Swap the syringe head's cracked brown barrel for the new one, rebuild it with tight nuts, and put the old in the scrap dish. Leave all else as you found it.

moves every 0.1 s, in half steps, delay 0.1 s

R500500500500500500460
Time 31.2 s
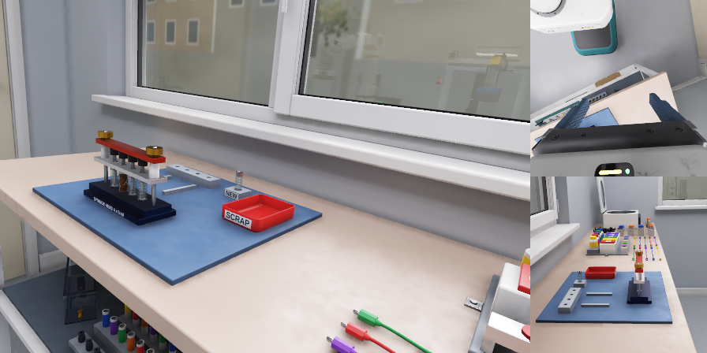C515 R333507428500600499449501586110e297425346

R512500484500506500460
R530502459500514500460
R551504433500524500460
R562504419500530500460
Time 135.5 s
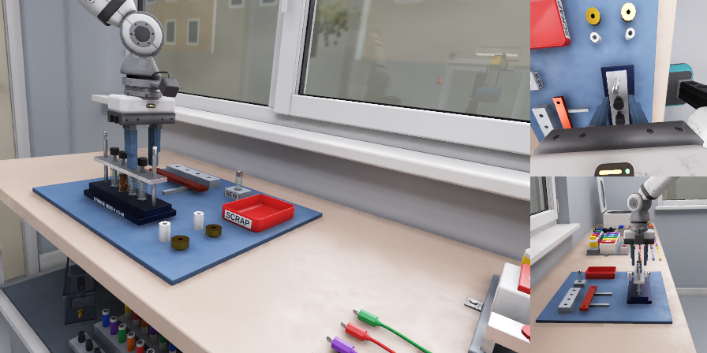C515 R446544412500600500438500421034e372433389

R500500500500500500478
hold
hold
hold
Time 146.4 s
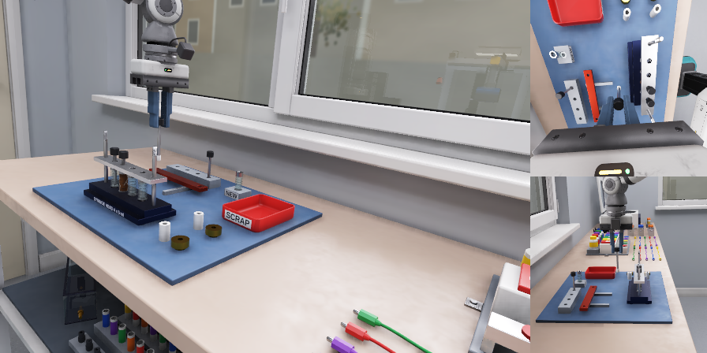C515 R448528439500600499438499421017e371435398

R539528609
R541528610
R538528606
R534524593
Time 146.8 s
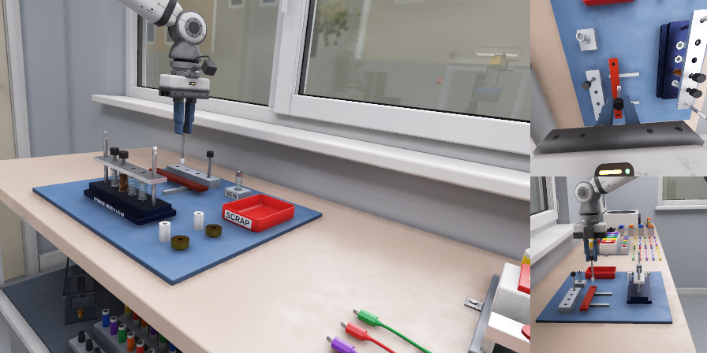C515 R456534461500600499438499421017e383445411

R527520574
R515512543
R506504516
hold
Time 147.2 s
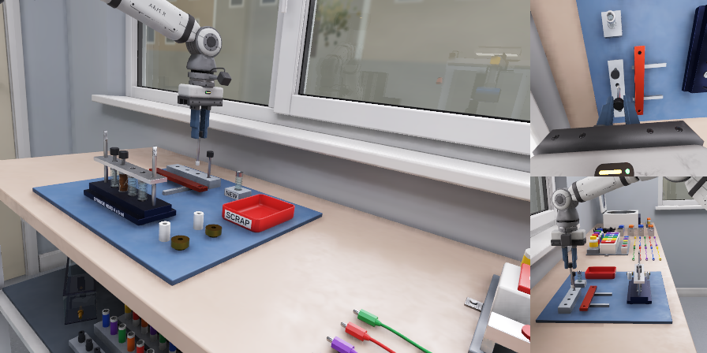C515 R461538476500600499438499421017e390456421

hold
hold
R502518501
R502534501
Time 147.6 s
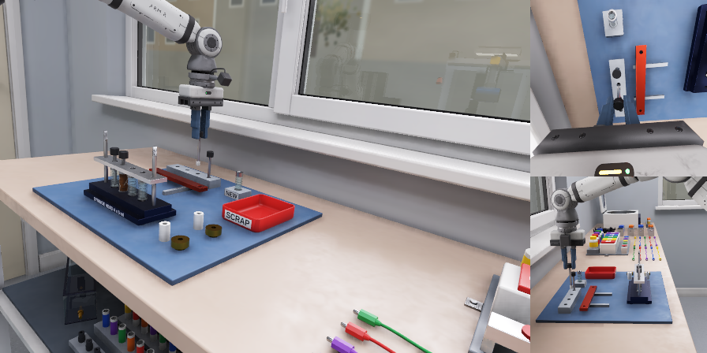C515 R461538476500600500438500421017e390455421

R502540501
R500530500
R498528499
R498528499
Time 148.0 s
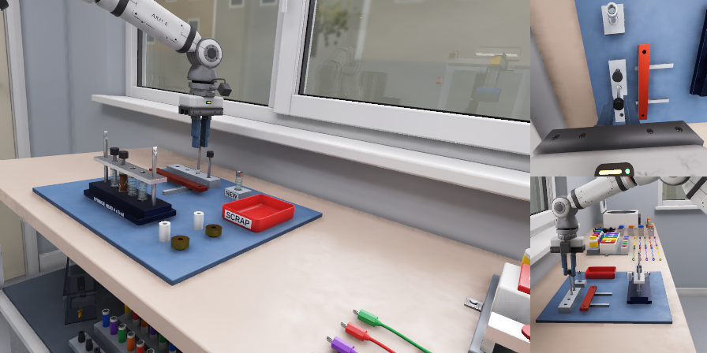C515 R461545477500600500438500421017e391457422

R500522500
R500512500
hold
R498502499
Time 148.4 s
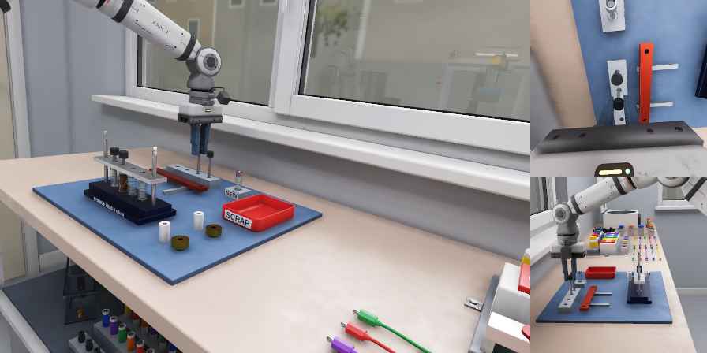C515 R461549477500600500438500421017e392459423

hold
hold
R500500500500500500517
hold
